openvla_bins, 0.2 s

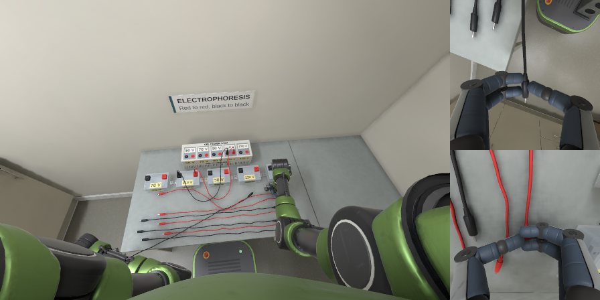R 288 257 988, -1 53 85, -24 -82 52, 0, tips 0 -10 119, 12 1 123, -12 1 122. L -469 502 744, -4 47 88, 37 83 -42, 6, tips 0 12 128, 12 -10 131, -12 -11 131. Base. Camera 1790, 0 -55 -84

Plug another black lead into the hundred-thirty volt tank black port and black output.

128 128 128 128 128 128 22 128 121 137 128 145 135 128 144 135 128 128 128 128 128 128 0 128 128 128 128 128 128 128 128 128 128 128 128
